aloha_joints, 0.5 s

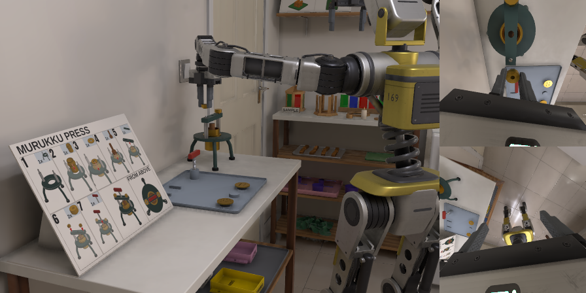R joints 152 5 -124 62 -26 103 -135, 401 -44 504, 0 0 -100, 0 -100 0, 110. L joints 104 64 -97 72 -86 98 137, 480 461 239, 0 0 -100, -78 -63 0, 26. Torso joints 467. Base. Camera -1138 888 486, 93 -28 -23, -29 -96 0
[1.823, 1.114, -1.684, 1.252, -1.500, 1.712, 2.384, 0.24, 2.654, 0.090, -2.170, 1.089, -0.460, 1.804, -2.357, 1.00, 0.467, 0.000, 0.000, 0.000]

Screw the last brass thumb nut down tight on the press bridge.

[1.768, 1.063, -1.698, 1.205, -1.496, 1.642, 2.541, 0.00, 2.654, 0.088, -2.169, 1.083, -0.459, 1.809, -2.359, 1.00, 0.466, 0.000, 0.000, 0.000]
